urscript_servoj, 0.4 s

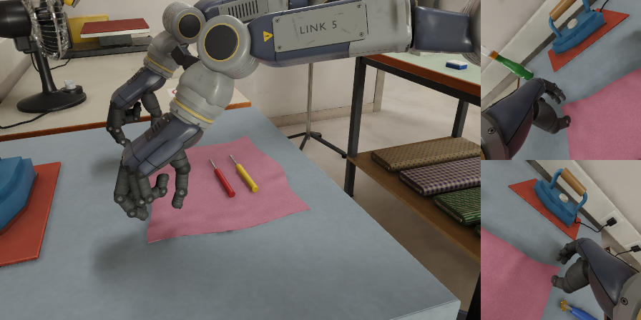R joints 32 50 -59 47 38 -44 8, 673 -276 45, 0 0 -100, 100 3 0, 33, tips 15 23 124, 23 71 126, 6 71 125, -10 40 66, -22 39 59. L joints -21 51 -17 31 -11 -51 43, 662 -29 44, 0 0 -100, -100 -4 0, 34, tips 15 -22 124, 24 -72 125, 7 -71 125, -10 -40 66, -22 -39 59. Torso joints 724. Camera 675 456 346, -24 -86 -45, -96 29 -4
servoj([0.5616, 0.8792, -1.0377, 0.8143, 0.6546, -0.7711, 0.1316]) # right
rq_move(169) # right
set_thumb([0.015, 0.023, 0.124]) # right
set_index([0.023, 0.071, 0.126]) # right
set_middle([0.006, 0.071, 0.125]) # right
set_ring([-0.010, 0.040, 0.066]) # right
set_little([-0.022, 0.039, 0.059]) # right
servoj([-0.3678, 0.8866, -0.3035, 0.5490, -0.1900, -0.8950, 0.7442]) # left
rq_move(164) # left
set_thumb([0.015, -0.022, 0.124]) # left
set_index([0.024, -0.072, 0.125]) # left
set_middle([0.007, -0.071, 0.125]) # left
set_ring([-0.010, -0.040, 0.066]) # left
set_little([-0.022, -0.039, 0.059]) # left
set_torso([0.724])

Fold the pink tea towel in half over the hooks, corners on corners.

servoj([0.5509, 0.8771, -1.0345, 0.7910, 0.6670, -0.7536, 0.1112]) # right
rq_move(166) # right
set_little([-0.021, 0.039, 0.060]) # right
servoj([-0.3701, 0.8965, -0.3041, 0.5131, -0.1938, -0.8690, 0.7522]) # left
rq_move(163) # left
set_index([0.024, -0.071, 0.125]) # left
set_middle([0.007, -0.072, 0.125]) # left
set_ring([-0.010, -0.040, 0.067]) # left
set_little([-0.021, -0.039, 0.059]) # left
